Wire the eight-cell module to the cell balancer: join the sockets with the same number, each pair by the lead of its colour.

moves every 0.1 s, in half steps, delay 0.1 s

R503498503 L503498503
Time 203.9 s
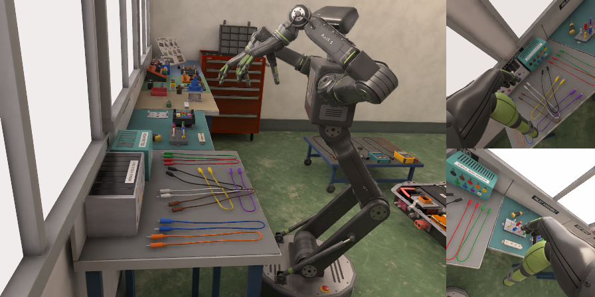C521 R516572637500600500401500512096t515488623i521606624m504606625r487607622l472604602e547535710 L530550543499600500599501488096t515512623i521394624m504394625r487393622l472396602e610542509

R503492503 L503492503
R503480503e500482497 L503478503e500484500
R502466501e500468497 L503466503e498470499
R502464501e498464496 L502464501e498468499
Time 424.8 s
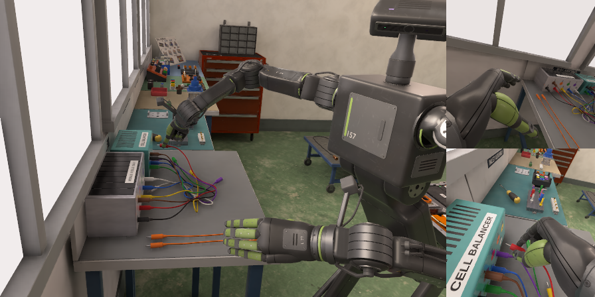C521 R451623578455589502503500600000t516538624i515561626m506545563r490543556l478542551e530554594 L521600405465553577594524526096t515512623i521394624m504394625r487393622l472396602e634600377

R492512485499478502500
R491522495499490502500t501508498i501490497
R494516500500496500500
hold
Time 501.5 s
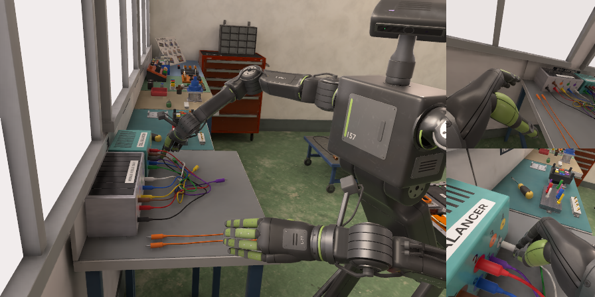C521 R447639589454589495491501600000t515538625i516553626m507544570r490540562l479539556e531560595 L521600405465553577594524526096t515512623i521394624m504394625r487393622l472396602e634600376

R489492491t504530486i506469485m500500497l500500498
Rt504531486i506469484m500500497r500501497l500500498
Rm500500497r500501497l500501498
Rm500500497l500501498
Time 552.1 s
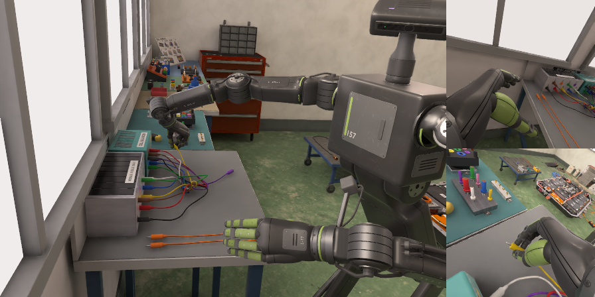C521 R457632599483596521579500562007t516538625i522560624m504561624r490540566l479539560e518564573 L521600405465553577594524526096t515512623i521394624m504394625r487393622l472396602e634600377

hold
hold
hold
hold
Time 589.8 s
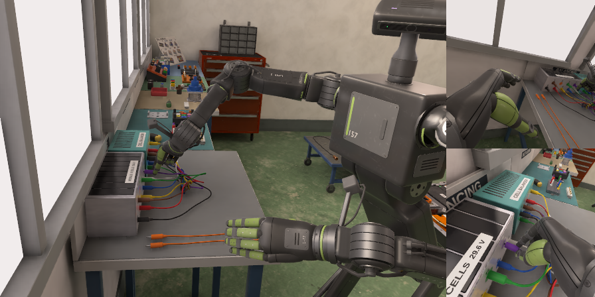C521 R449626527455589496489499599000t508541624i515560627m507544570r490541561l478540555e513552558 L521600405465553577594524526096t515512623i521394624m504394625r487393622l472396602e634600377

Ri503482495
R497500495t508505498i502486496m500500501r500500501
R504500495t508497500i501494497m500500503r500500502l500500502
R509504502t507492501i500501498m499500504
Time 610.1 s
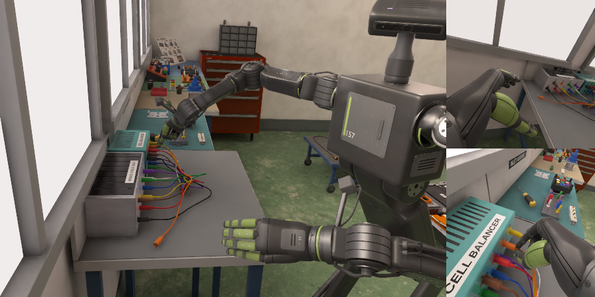C521 R446623581455589492484501599001t515536623i516560625m506544570r490541561l479540555e532556597 L520600405465553577594524526096t515512623i521394624m504394625r487393622l472396602e634600377

R524476405500476500500t500494500i499505500m500500502r500500502l500500502
R517492397501476498500m500500502r500500502
R516500392500474500500r500500502l500500502e474492469
R517500391500474500500r500500502e472488465
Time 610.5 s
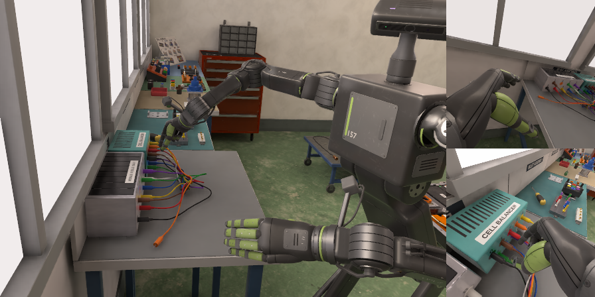C521 R451619560456589485467500594014t515526624i515567625m506543574r490541564l478539558e532554596 L521600405465553577594524526096t515512623i521394624m504394625r487393622l472396602e634600377

R519496392498476499500
R519496392498476499500r500499501l501500501
R519498392500474500500
R519498392500474500500
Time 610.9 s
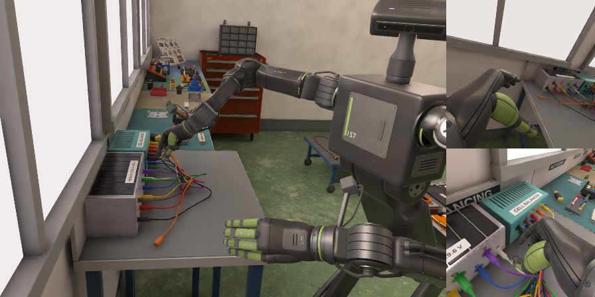C521 R454619536460589477450500587014t515526624i515568625m506543574r490540566l479539559e525553588 L521600405465553577594524526096t515512623i521394624m504394625r487393622l472396602e634600377

R517496391500474500500
R517498394500474500500e470492437
R517498394500476500500
R517496394500476500500
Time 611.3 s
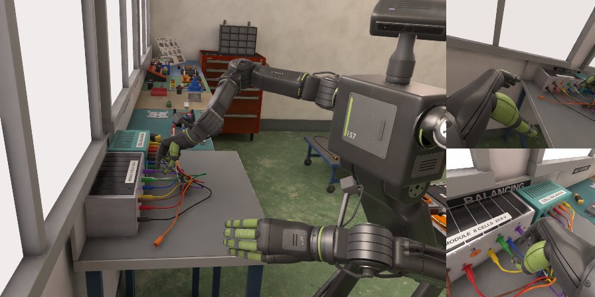C521 R458619513465589470435500576014t515526624i515568625m506543574r490540566l479539560e519552576 L521600405465553577594524526096t515512623i521394624m504394625r487393622l472396602e634600376

R516496392497474500500
R517498394497474500500
R517496394500474500500
R517498394500474500500
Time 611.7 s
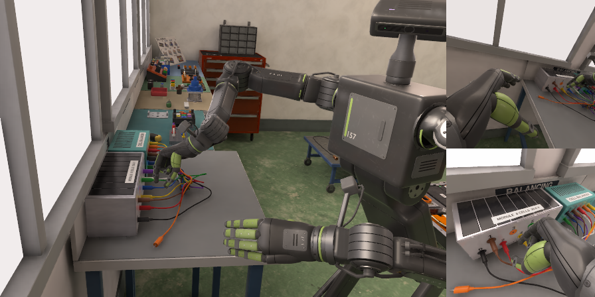C521 R461619489472589464422500562014t515526624i515568625m506543574r490540566l479539560e514552562 L521600405465553577594524526096t515512623i521394624m504394625r487393622l472396602e634600376

R515502397500476500500e490500426
R514510404500478500500
R512524418499480502500
R511540435499484502500
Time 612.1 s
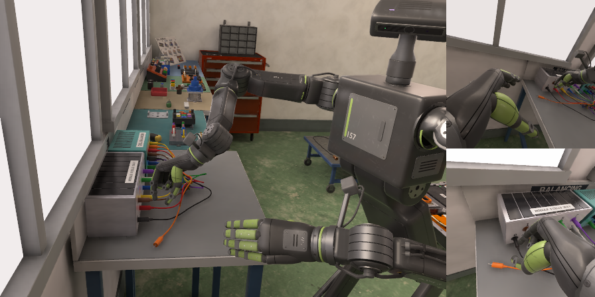C521 R465621467479589460412500547014t515526624i515568625m506543574r490540566l479539560e512552546 L521600405465553577594524526096t515512623i521394624m504394625r487393622l472396602e634600376

R507550461500490500500
R504554480500494500500
R501558493499496502500
R500556497
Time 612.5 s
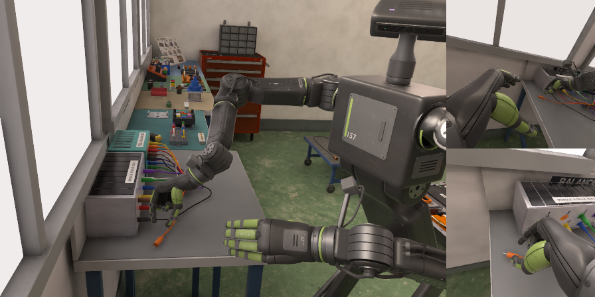C521 R466632458481589459409500541014t515526624i515568625m506543574r490540566l479539560e512559537 L521600405465553577594524526096t515512623i521394624m504394625r487393622l472396602e634600376

R500550500
R502540501498498499500
R500522503
R500504503500500500500
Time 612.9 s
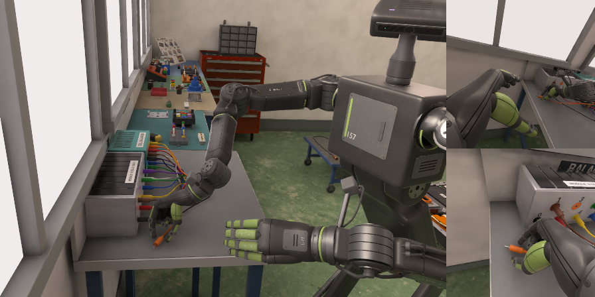C521 R466643458482589458408500540014t515526624i515568625m506543574r490540566l479539560e512566535 L521600405465553577594524526096t515512623i521394624m504394625r487393622l472396602e634600376

hold
hold
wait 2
R500498506
hold
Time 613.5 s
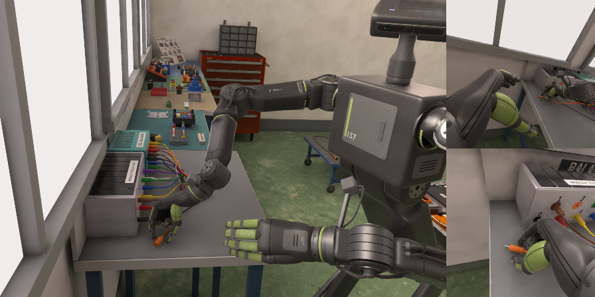C521 R465643458482589458408500540014t515526624i515568625m506543574r490540566l479539560e512567535 L521600405465553577594524526096t515512623i521394624m504394625r487393622l472396602e634600376

hold
hold
R498504509t500503500i500496500
R497510513500502500500
R498510511i500496500
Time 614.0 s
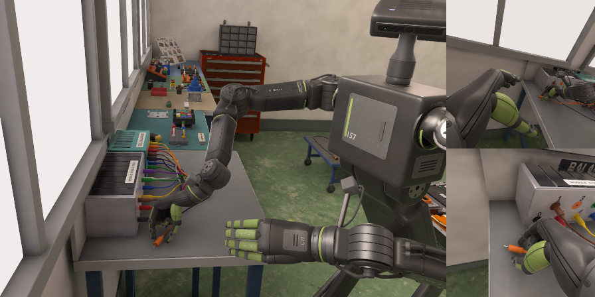C521 R465643458482589458408500540013t515527624i515567625m506543574r490540566l479539560e512567535 L521600405465553577594524526096t515512623i521394624m504394625r487393622l472396602e634600376

Rt500503500i500496500
Ri501496500
R500500503i501495500
Rt499503500i500495500
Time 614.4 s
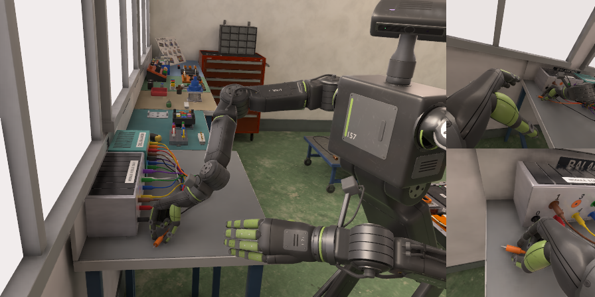C521 R465644459481589458409500541008t516530624i515563625m506543574r490540566l479539560e512567536 L521600405465553577594524526096t515512623i521394624m504394625r487393622l472396602e634600376

Rt499503500i500495500
Rt499504500i500495500
R500496503t500504500i501495500
R502482504500502500500t500505500i500499500
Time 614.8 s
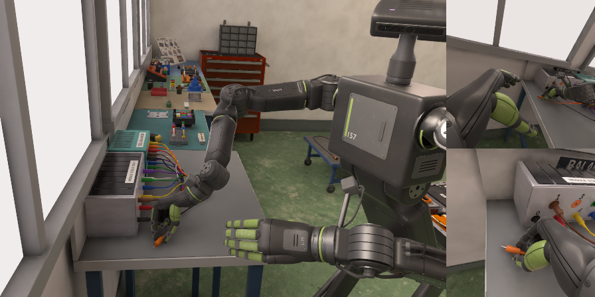C521 R465644459482589458409500541005t515531624i516557626m506544574r490540566l479539560e512567536 L521600405465553577594524526096t515512623i521394624m504394625r487393622l472396602e634600376

R503464505499506502500t500504499i501495498
R503432508499510502500t501513496i502486495m500500497r500501498l500500498
R504408511500514500500t502519493i504479492r500500497
R503402518500522500500t502519493i504480492m500500497l501500497
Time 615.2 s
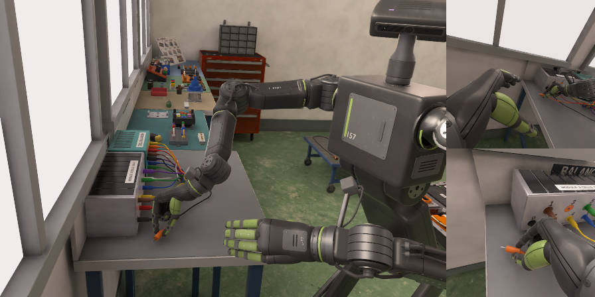C521 R465637460480589459410500544002t515533625i516556626m506544574r490540565l479539559e512563537 L521600405465553577594524526096t515512623i521394624m504394625r487393622l472396602e634600376

R501416527500528500500m500500497r500500497e500454503
R497444537500532500500m500500497r500500497l501500498e501466498
R495472543500534500500m500500497l500500498
R495494546501536498500m500500497r500500497l500500498
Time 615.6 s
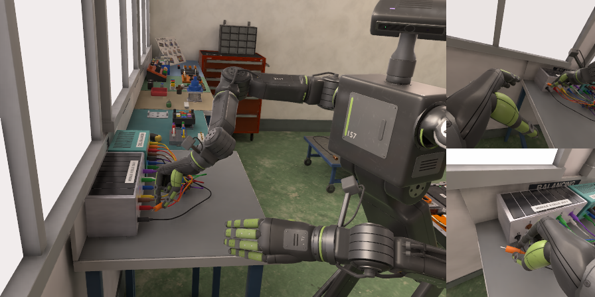C521 R464619466472588463421500561001t515534624i516555626m506544569r490540562l479539556e512553539 L521600405465553577594524526096t515512623i521394624m504394625r487393622l472396602e634600376

R494494544500536500500
R495498546500536500500m500500497r500501497l500501498
R494498547500536500500
R494500547500536500500m500500497r500501498l500501498
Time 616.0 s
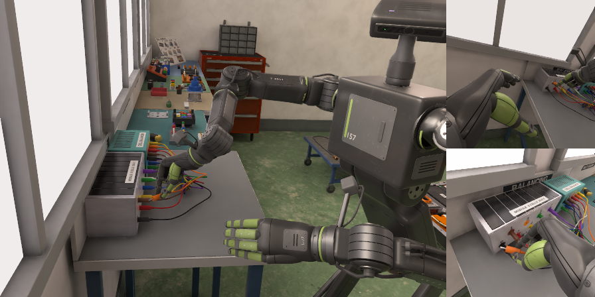C521 R463618475463589472440500580001t515534624i516555626m506544566r490540559l479540554e512553539 L521600405465553577594524526096t515512623i521394624m504394625r487393622l472396602e634600376

R494500547500536500500
R495498546500536500500
R494498544500536500500m500501499r500501499l500501499
R494498544500534500500
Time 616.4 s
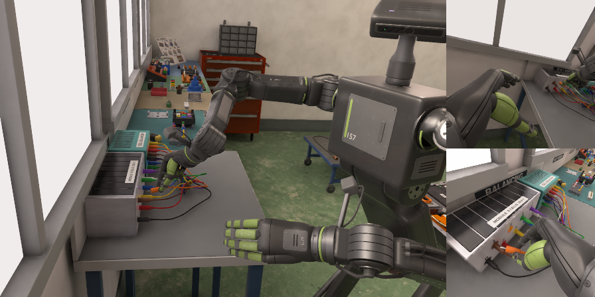C521 R461619486457589483463500593001t515534624i516555626m506544564r490541557l478541552e512555539 L521600405465553577594524526096t515512623i521394624m504394625r487393622l472396602e634600376

R492500543500534500500
R490512539500530500500r499501499
R488524529500524500500
R489530516500516500500
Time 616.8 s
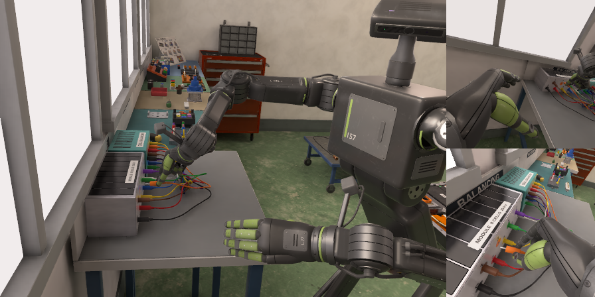C521 R459620495455589493487501599001t515534624i516555626m506545563r490542556l478542551e512557539 L521600405465553577594524526096t515512623i521394624m504394625r487393622l472396602e634600376

R493528505
R496516502
R499504502
hold
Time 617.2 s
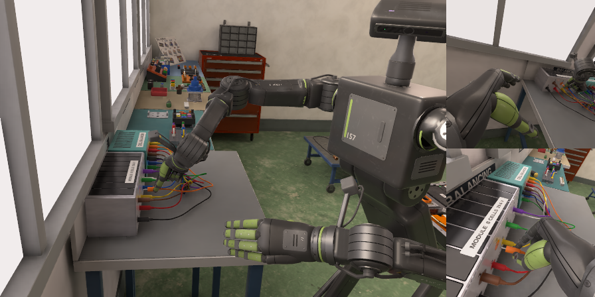C521 R456626496454589497494501600001t515534624i516555626m506545563r490542556l478542551e512560536 L521600405465553577594524526096t515512623i521394624m504394625r487393622l472396602e634600376

hold
R497500503500504500500
R493502505500508500500
R489500504
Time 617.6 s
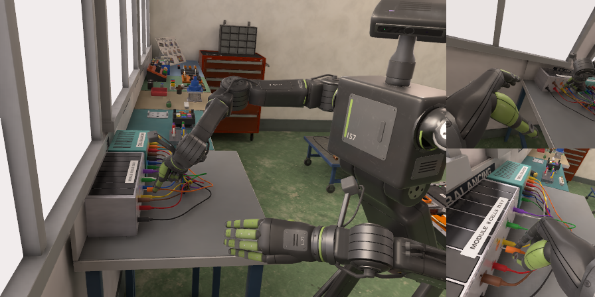C521 R456626497454589498496501600001t515534624i516555626m506545563r490542556l478542551e512561536 L521600405465553577594524526096t515512623i521394624m504394625r487393622l472396602e634600376

R489498504
R493498502
hold
hold
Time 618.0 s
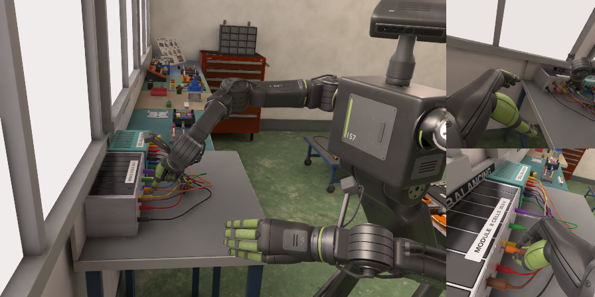C521 R454626497454589499498500600001t515534624i516555626m506545563r490542556l478542551e512562534 L521600405465553577594524526096t515512623i521394624m504394625r487393622l472396602e634600376

R500496503t503520493i504479491r500501500
R499496502t503522492i504477489
R496498502
R494498500
R494498500
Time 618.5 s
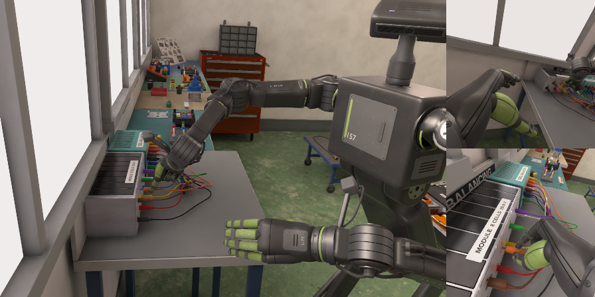C521 R453626497454589499498500600001t515534624i517554626m506545563r490543556l478542551e512562534 L521600405465553577594524526096t515512623i521394624m504394625r487393622l472396602e634600376

R493498499
R493498499
R494498500
hold
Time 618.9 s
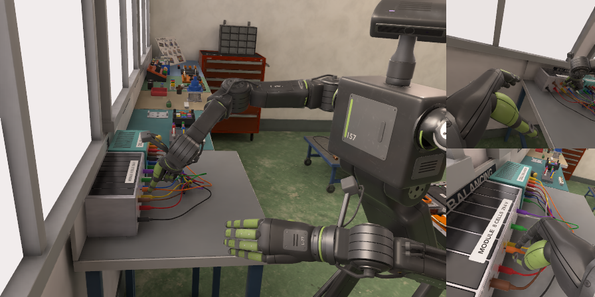C521 R452626497455589499498500600001t515534624i517555626m506545563r490543556l478542551e512562533 L521600405465553577594524526096t515512623i521394624m504394625r487393622l472396602e634600376

hold
R502500501t503517494i502482492
R504500501t501506499i501494498
R509502502500496500500t500499500i501501500
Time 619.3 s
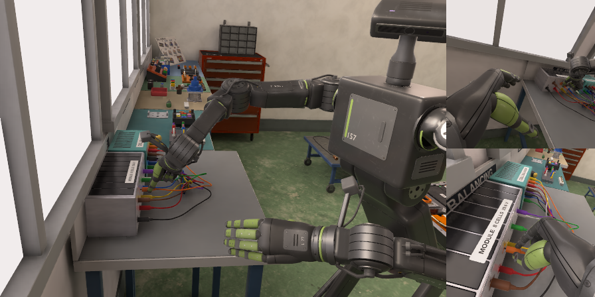C521 R452626497454589499498500600001t515534624i517554626m506545563r490543556l478542551e512562533 L521600405465553577594524526096t515512623i521394624m504394625r487393622l472396602e634600376

R515504505500490500500t500497500i501503500
R517504504500486500500t499496500i500504500
R516504503500486500500
Rt499499500
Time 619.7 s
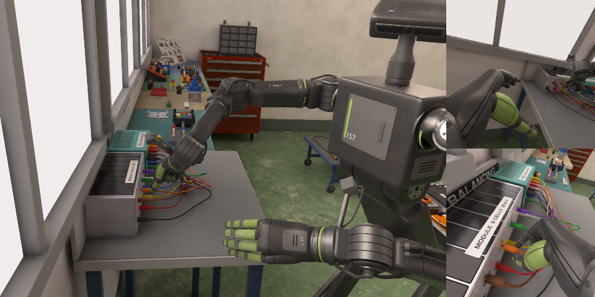C521 R454627496454589496492500600006t515530624i517558626m506545563r490543556l478542551e512561536 L521600405465553577594524526096t515512623i521394624m504394625r487393622l472396602e634600376

Rt500502500i499503500m500501503r500500503l500500502
R500498503m500498507r500500504l501498505
Ri499502500m500499504r500499504l500499503
Rt500506500i499494500m500499508r500497508l501498506
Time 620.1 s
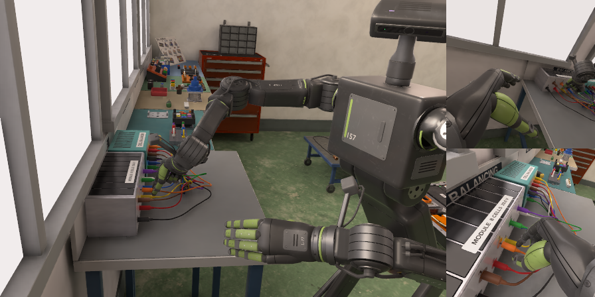C521 R455627496455589495488500599007t515531625i516561626m506545566r490543558l478541553e512561537 L521600405465553577594524526096t515512623i521394624m504394625r487393622l472396602e634600376

R502498501500498500500t500506500i500494500m500500506
R502500501t500506500i500493500l501499504
R502500501t500506500i501493499
Rt500504499i501494498
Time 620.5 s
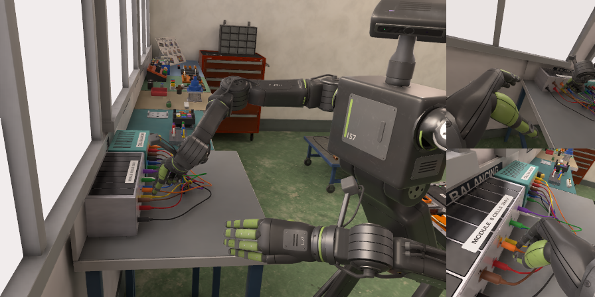C521 R455628496455589494487500599000t515536625i516557626m506544574r490540566l479539559e512561537 L521600405465553577594524526096t515512623i521394624m504394625r487393622l472396602e634600376

Rt501511496i502487495m500500498r500500497l500500498
Rt502519493i504480493m500500497l501500497
Rm500500497r500500497
Rm500500497r500500497l501501497
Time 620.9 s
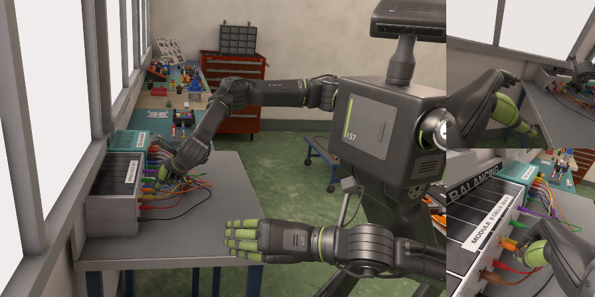C521 R455628496455589494487500599000t515538624i516555626m506544572r490540564l479539558e512561537 L521600405465553577594524526096t515512623i521394624m504394625r487393622l472396602e634600376

R497496500t501515495i503484494m500500497r500500497
R494494500i503484494m500500497r500500497l500500498
R492494501t502517494i503482493m500500497r500500497l500500498
R489494501t502520493i503479492m500500497l500500498
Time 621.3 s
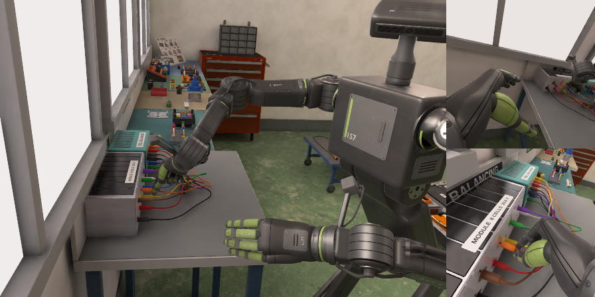C521 R455628496455589495488500599000t515538625i516555626m506544569r490540561l479540555e512561537 L521600405465553577594524526096t515512623i521394624m504394625r487393622l472396602e634600376

R490494499t503522492i505476490m500500497r500501497l500501498
Rt504524490i505473488m500500497l500501498
Rt504528488i505470486
Rt504530486i506468484m500501498r500501499l500501499
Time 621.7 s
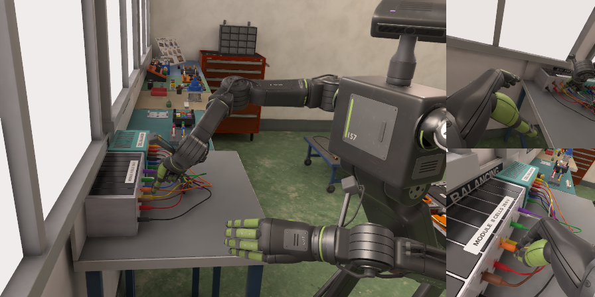C521 R455627497455589495488500599000t514538625i516554626m506544565r490540558l478540552e512561537 L521600405465553577594524526096t515512623i521394624m504394625r487393622l472396602e634600376

hold
R493496499r500501499
R491496498r500501499
R487496497
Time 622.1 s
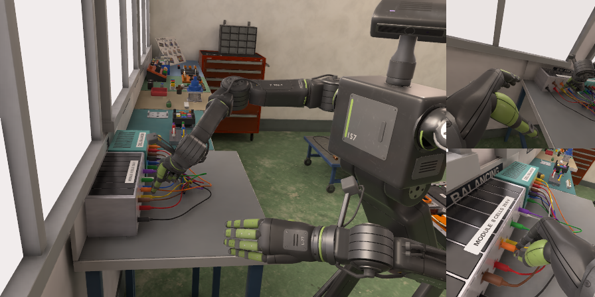C521 R454627497455589495488500599000t514539625i516554626m506545563r490541557l478541551e512561536 L521600405465553577594524526096t515512623i521394624m504394625r487393622l472396602e634600376

R487496497
R484496497
R483498496
hold
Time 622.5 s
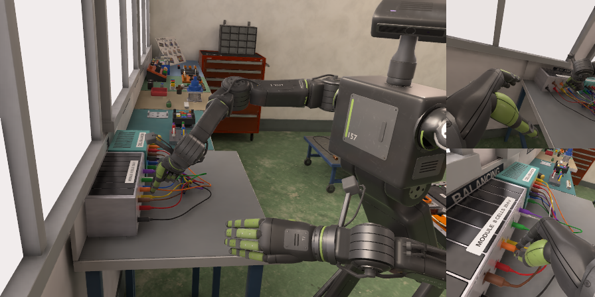C521 R454627496456590495488500599000t513539625i516554626m506545563r490542556l478541551e512561535 L521600405465553577594524526096t515512623i521394624m504394625r487393622l472396602e634600376

hold
hold
R494498500t505526488i506472486m500500501r499501500
R505496504t503510495i502488494m500499505r500500503l500500502
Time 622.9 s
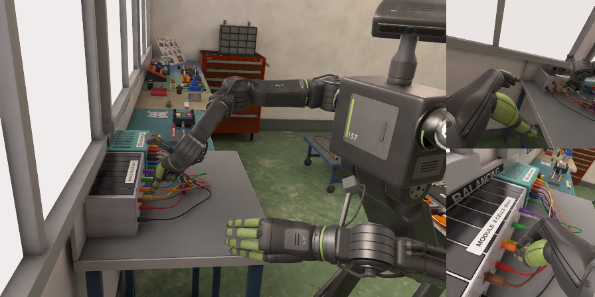C521 R454627496456589495488500599000t513539624i516554626m506545563r490542556l478541551e512561535 L521600405465553577594524526096t515512623i521394624m504394625r487393622l472396602e634600376

R509482505t501492499i499509499m500500506r500498508l501497505
R510462503t501485500i499515499m500499506l501498505
R516432503t501484500i499517499m500500503r500499503l500499503
R517414504t500490501i499511500m500500502r500500502l500500502
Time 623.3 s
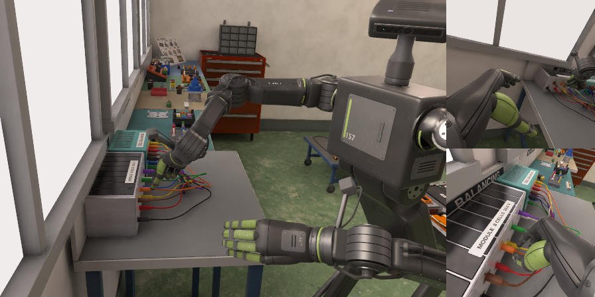C521 R455622496455589494487500599009t515529624i515564625m506544570r490540563l479539556e511559538 L520600405465553577594524526096t515512623i521394624m504394625r487393622l472396602e634600376

R520408504i500503500m500500502r500500502l500500502
R522412505m500500502e505446510
R525432505t500501500m500500502r500500502l501500502e506448505
R525458505m500500502e507456501
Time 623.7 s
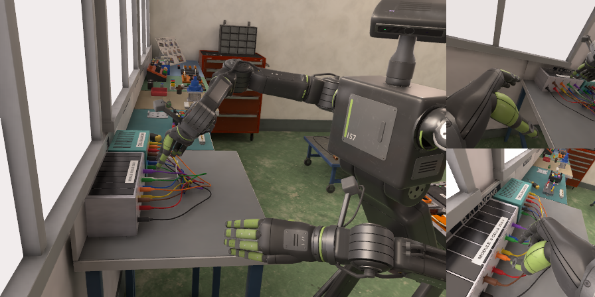C521 R459603497454589494487500599019t515523625i515570625m506544572r490540565l478539558e512548542 L521600405465553577594524526096t515512623i521394624m504394625r487393622l472396602e634600376

R515480505e504476498
Rm500500502e501492496
hold
hold
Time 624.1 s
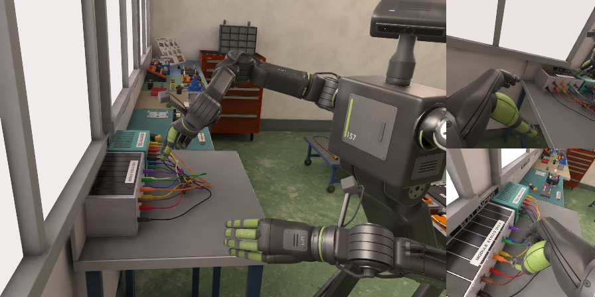C521 R462599497455589494487500599018t515524624i515570625m506544574r490540566l479539559e513542543 L521600405465553577594524526096t515512623i521394624m504394625r487393622l472396602e634600376

R503500503
hold
hold
hold
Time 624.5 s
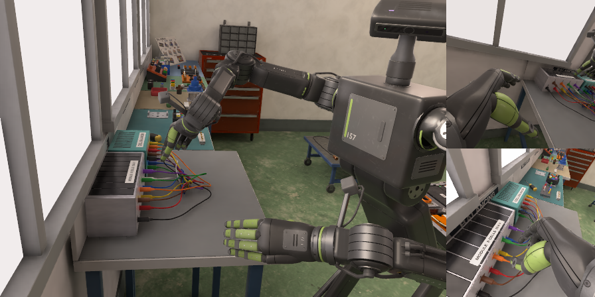C521 R462599497455589494487500599018t515524624i515570625m506544575r490540566l479539559e513542543 L521600405465553577594524526096t515512623i521394624m504394625r487393622l472396602e634600376

hold
hold
hold
hold
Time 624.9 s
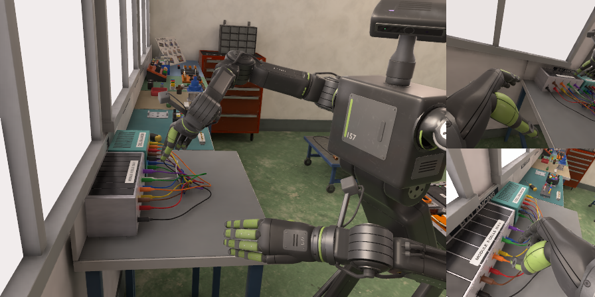C521 R462599497455589494487500599018t515524624i515570625m506544575r490540566l479539559e513542543 L521600405465553577594524526096t515512623i521394624m504394625r487393622l472396602e634600376

hold
hold
hold
hold
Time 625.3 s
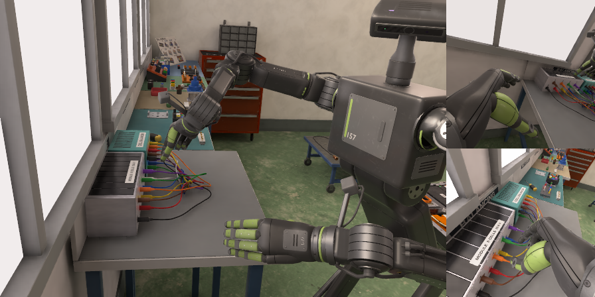C521 R462599497455589494487500599018t515524624i515570625m506544575r490540566l479539559e513542543 L521600405465553577594524526096t515512623i521394624m504394625r487393622l472396602e634600376

done
